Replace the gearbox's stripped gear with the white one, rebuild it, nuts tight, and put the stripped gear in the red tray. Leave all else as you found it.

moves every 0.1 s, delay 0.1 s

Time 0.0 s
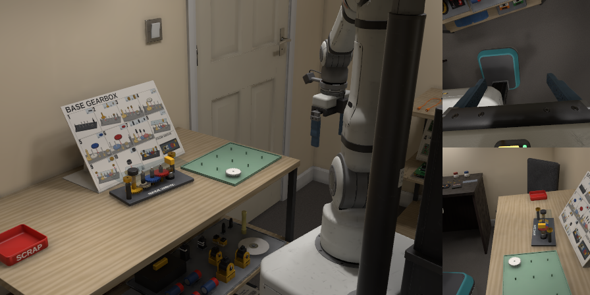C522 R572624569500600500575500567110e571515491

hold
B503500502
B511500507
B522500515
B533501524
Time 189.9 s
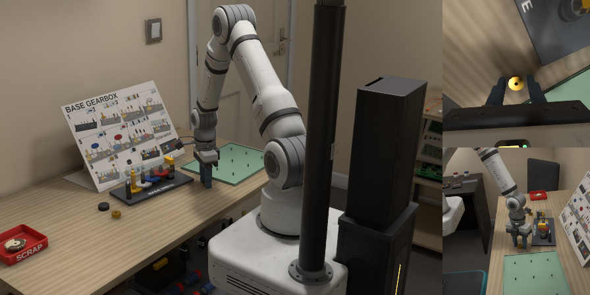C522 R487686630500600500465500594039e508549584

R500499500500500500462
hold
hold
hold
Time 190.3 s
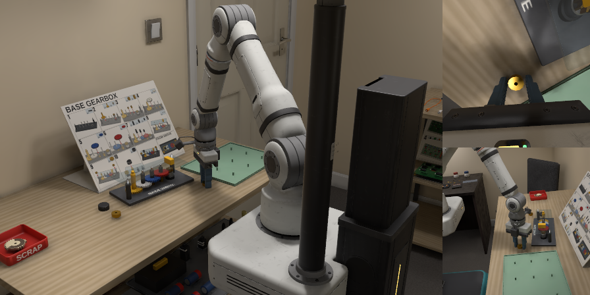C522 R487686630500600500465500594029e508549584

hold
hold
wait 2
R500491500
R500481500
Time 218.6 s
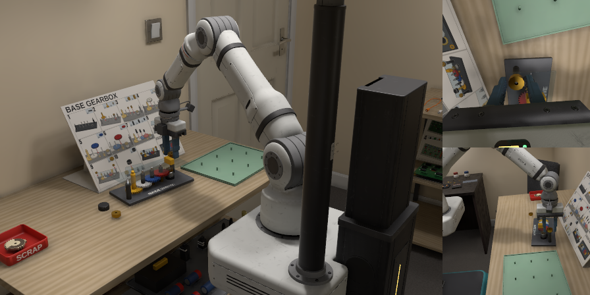C522 R457668650500600500578500438035e497557585

R500500500499443500500
R500500500499443500500
R500499500500443500500
R500500500500443500500
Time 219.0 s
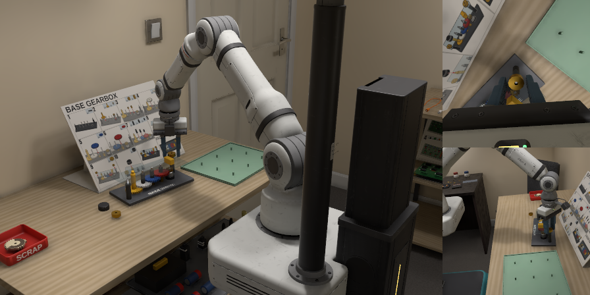C522 R457668650500600500599500515035e497557585

R500500500500443500500
R500500500499444500500
R500499500499444500500
R500499500500443500500
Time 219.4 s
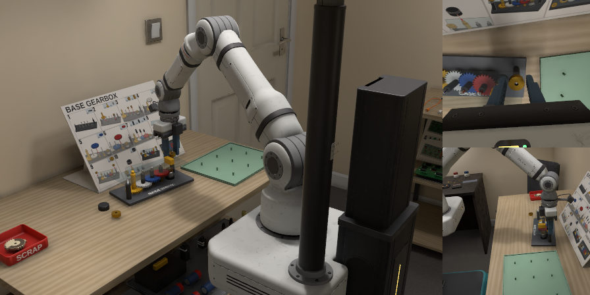C522 R457669650500600500557500582035e497557585

R501500500500443500500
R501500499500443500500
R500500500500444500500
R500499500500449500500
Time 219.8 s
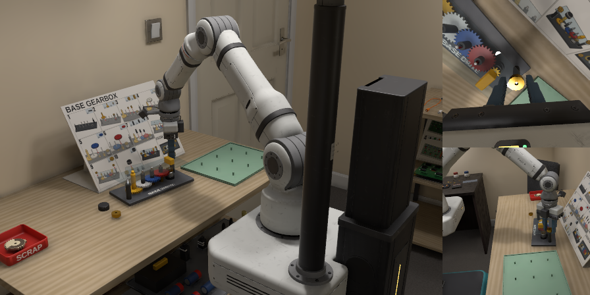C522 R457669650500600500479500598035e497556585

R500500500499457500465
R500500500499474500500
R500500500500490501500
hold
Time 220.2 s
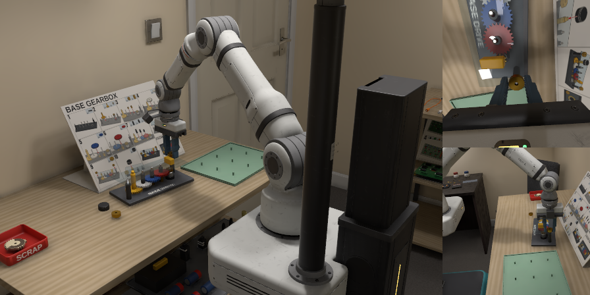C522 R457669650500600500428500569026e497557585

R500499500500503500500
R500499500500518500500
R500499500500535500500
R500499500501548500500
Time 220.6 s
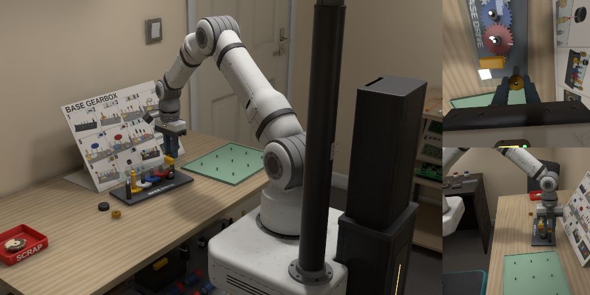C522 R457669650500600500433500575025e498557585

R500499500501555500500
R500499499500559500500
R500500499500559500500
R500500499500559499500
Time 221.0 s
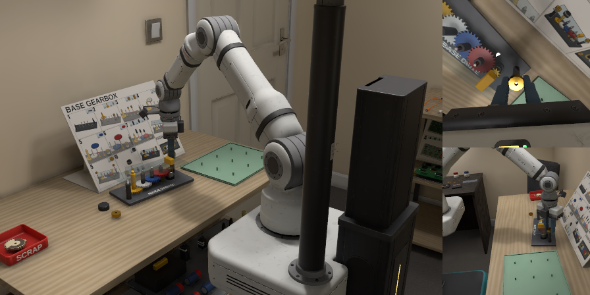C522 R457669650500600500503500600025e498557585

R500500499500559499500
R500500499500559499500
R500500499501559499500
R500500499501559499500
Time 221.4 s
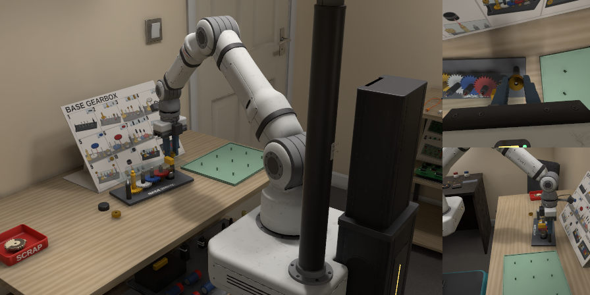C522 R457669650500600500577500564025e498557585

R500500499500559499500
R500500499500559500500
R500500499500559500500
R500500499500554499500
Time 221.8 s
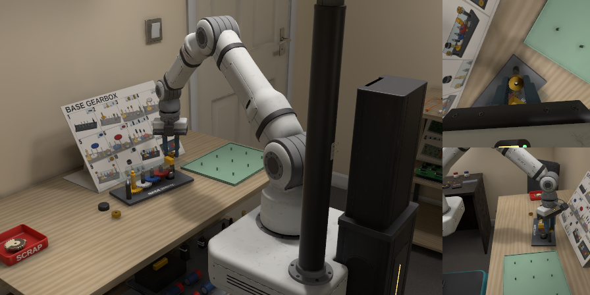C522 R457669650500600500599500485025e498557585

R500500499500546499500
R500500499500535500500
R500500499500526500500
R500499499500525500500
